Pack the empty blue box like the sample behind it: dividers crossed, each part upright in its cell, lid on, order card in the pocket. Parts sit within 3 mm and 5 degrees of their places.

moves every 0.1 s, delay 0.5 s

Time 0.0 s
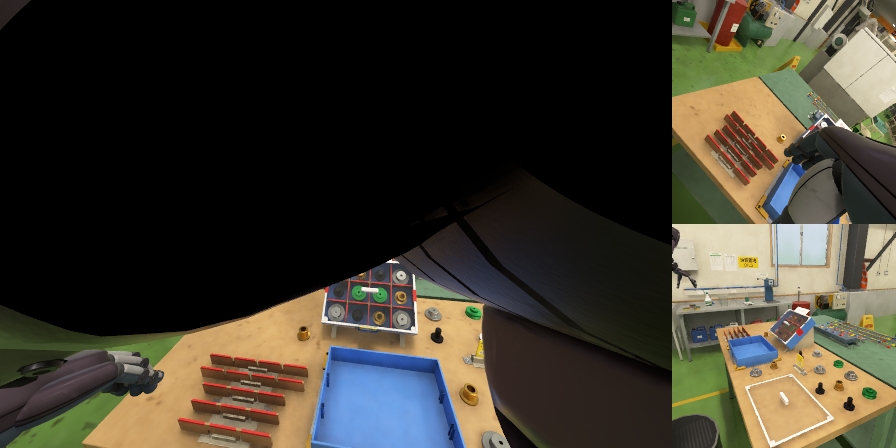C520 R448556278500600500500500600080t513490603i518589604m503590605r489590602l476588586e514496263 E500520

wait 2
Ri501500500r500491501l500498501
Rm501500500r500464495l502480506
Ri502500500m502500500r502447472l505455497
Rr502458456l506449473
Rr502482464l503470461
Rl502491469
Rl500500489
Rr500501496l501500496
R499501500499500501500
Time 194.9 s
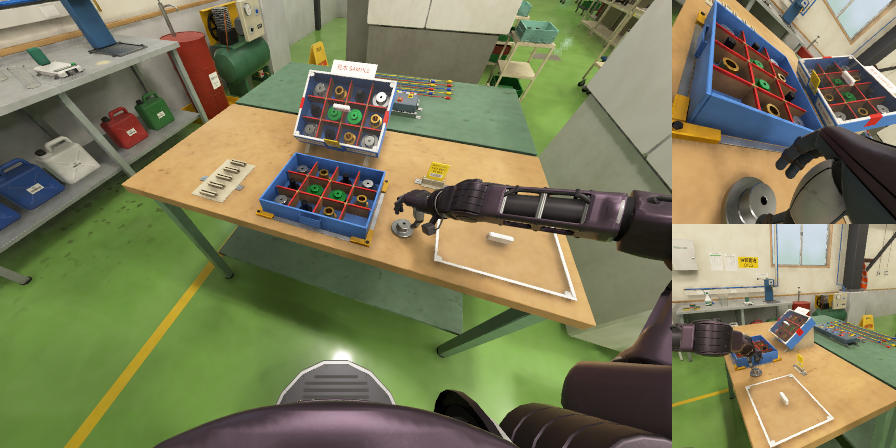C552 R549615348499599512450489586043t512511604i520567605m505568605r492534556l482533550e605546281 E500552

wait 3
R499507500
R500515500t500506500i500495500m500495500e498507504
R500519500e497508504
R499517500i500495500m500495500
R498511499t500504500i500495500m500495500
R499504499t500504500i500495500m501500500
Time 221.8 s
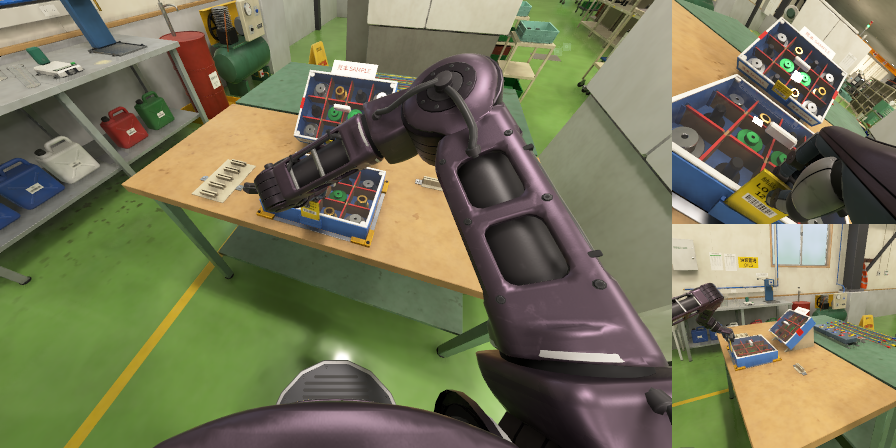C552 R483603351501599515541486590000t513533604i520543606m505544605r491536547l482535543e531529312 E500552

hold
hold
hold
R500499499
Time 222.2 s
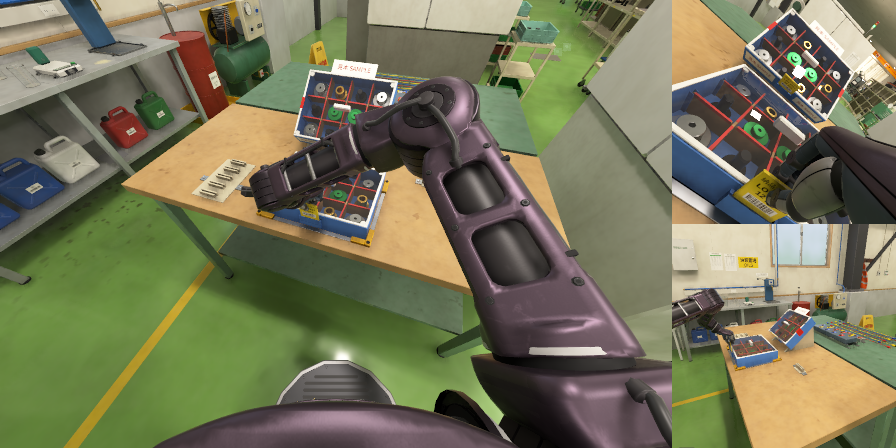C552 R483606351505599512540487591000t513533604i520543606m505544605r491536547l482535543e530533312 E500552

hold
R500499499
hold
R500499499
hold
Rt501507498i499496499m500497499
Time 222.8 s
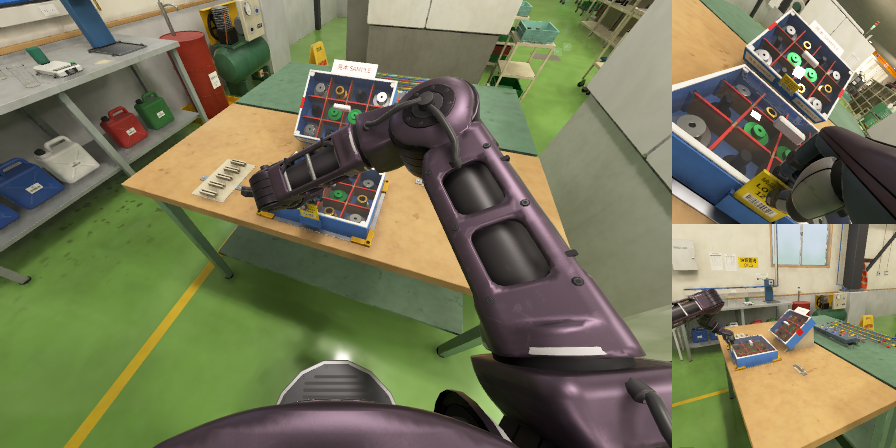C552 R483606351505599512540487591000t513533604i520543606m505544605r491536547l482535543e530533313 E500552

Rt499500500i500499500m500499500
Rt500498500i500502500m500502500
Rt500496500i501506501m500504500
Rt500491499i500513499m500511499r500500501l500500501
Rt500485499i500520499m500515499r500500503l501498502
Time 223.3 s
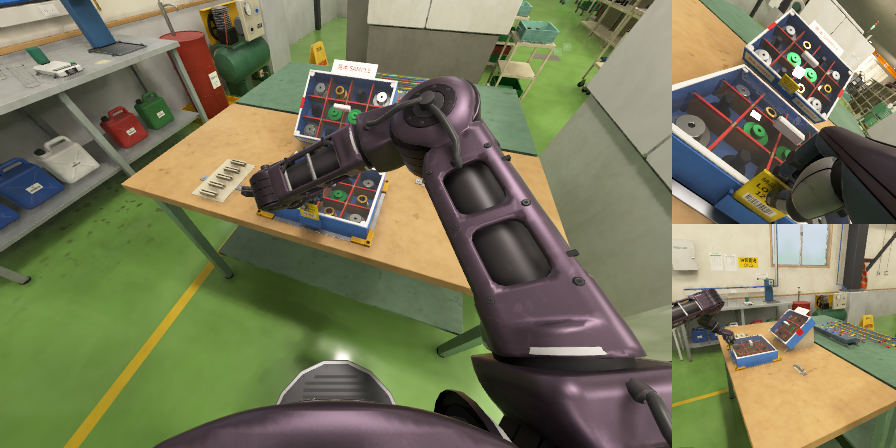C552 R483606351505599512540487591000t513533604i520543606m505544605r491536547l482535543e530533313 E500552

Rt500490500i500515499m500511500r500499503l500498504
Ri499507499r500498505l500499503
hold
Rt500501500r500500503l500500503
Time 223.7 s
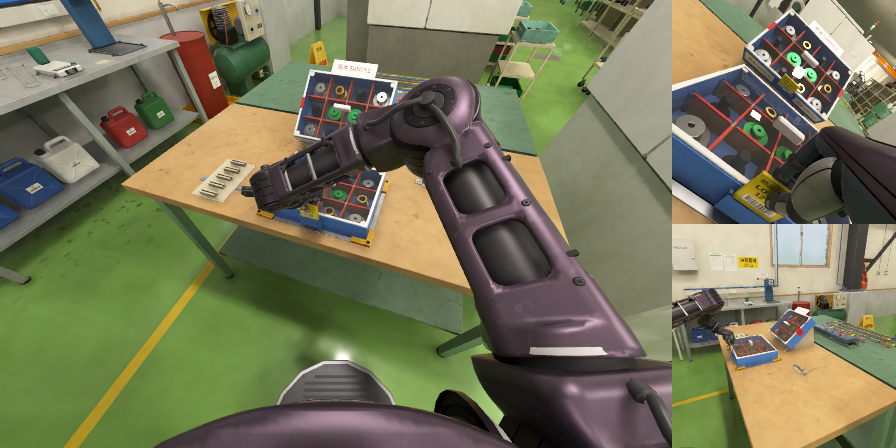C552 R483606351505599512540487591005t513529605i521545606m505547606r491536547l482535543e530533313 E500552

Rr500500502l500500502
Rr500500502
Rl501500501
hold
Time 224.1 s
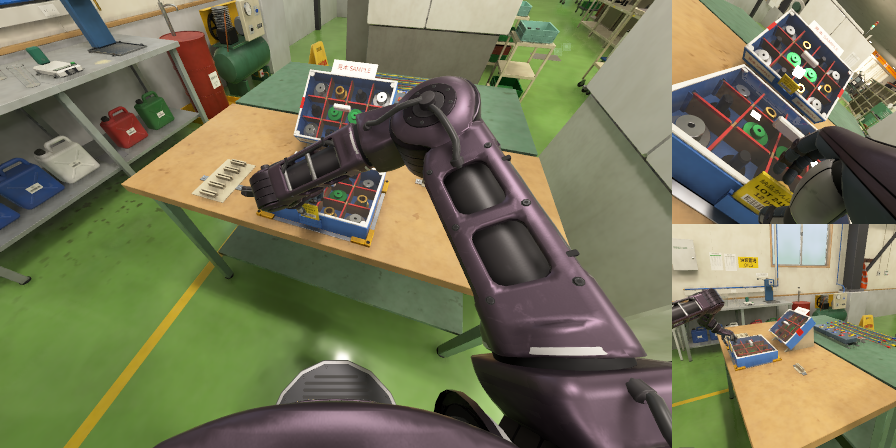C552 R483606351505599512540487591031t513517605i520561605m506560605r491534552l482533546e530533313 E500552

R500495499
R500486499l500500501
R503474499e505480496
R507462499e509468492
R518458499e514457487
R532462499e521453482
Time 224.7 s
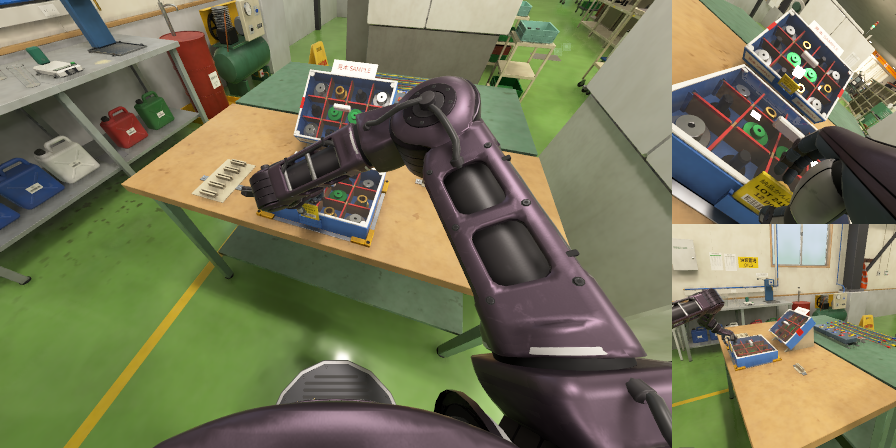C552 R483606351505599512540487591030t513518604i520561605m506560606r492534555l482533549e530533313 E500552

R542470499e531460483
R545477499e539474486
R540483499e537484490
R531488499
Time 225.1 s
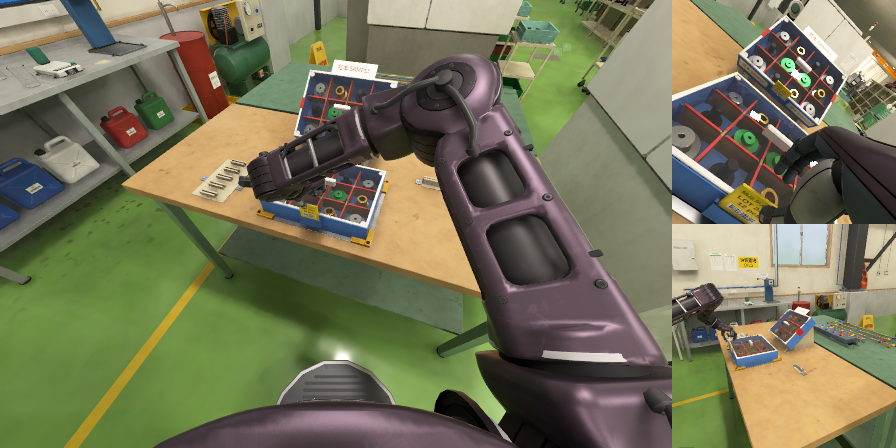C552 R485595351505599512540487591030t513518604i520561605m506560606r492534555l482533550e534522310 E500552

R519492499
hold
hold
hold
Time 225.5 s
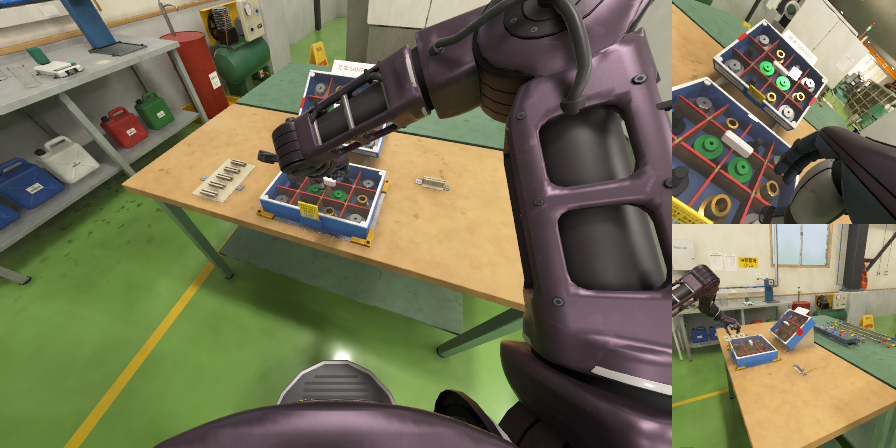C552 R503583351504599512540487591030t513518604i520561605m506560606r492534555l482533550e547509304 E500552

hold
R499499499
hold
hold
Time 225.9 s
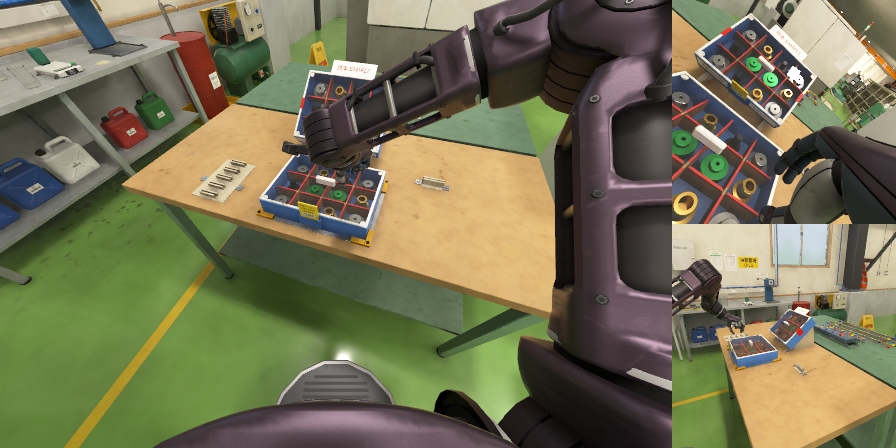C552 R508581351505599512540487591030t513518604i520561605m506560606r492534555l482533550e552508302 E500552

hold
hold
hold
hold
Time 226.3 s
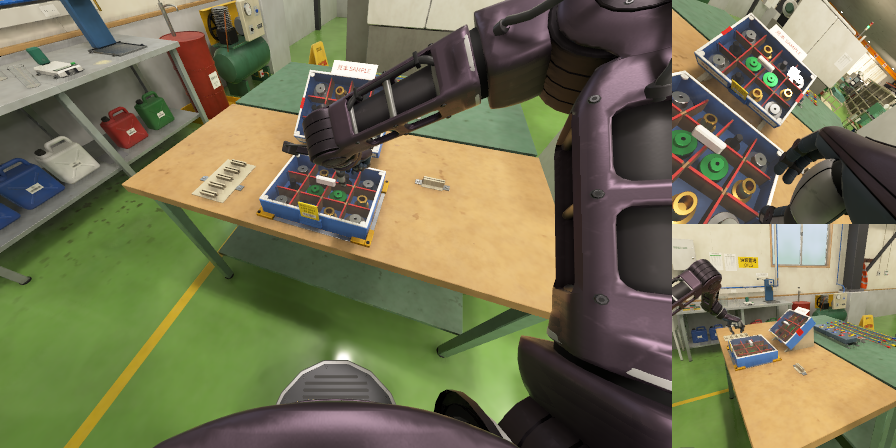C552 R508581351505599512540487591030t513518604i520561605m506560606r492534555l482533550e552508302 E500552

hold
hold
hold
hold
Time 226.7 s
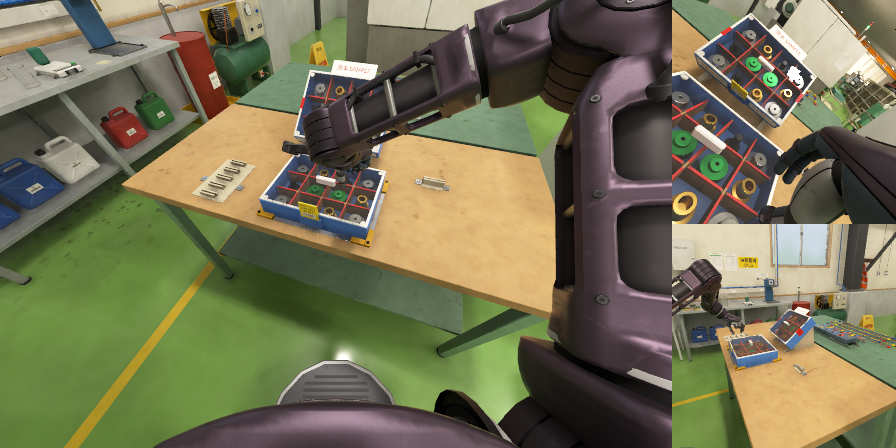C552 R508581351505599512540487591030t513518604i520561605m506560606r492534555l482533550e552508302 E500552

hold
hold
hold
hold
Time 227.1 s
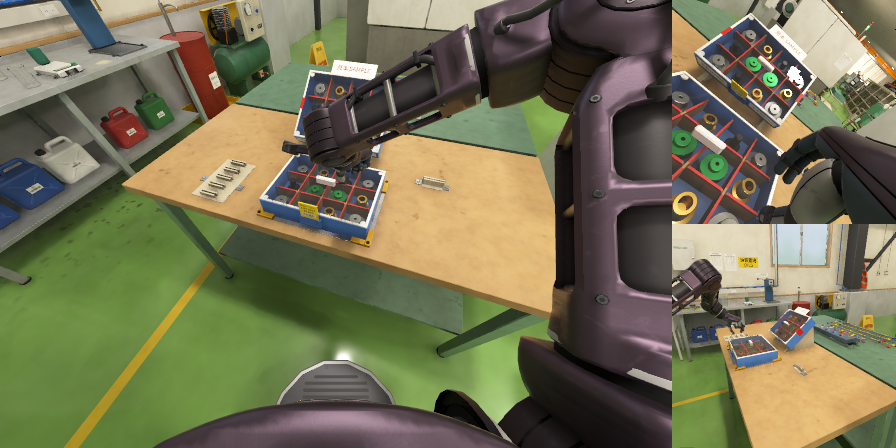C552 R508581351505599512540487591030t513518604i520561605m506560606r492534555l482533550e552508302 E500552

done
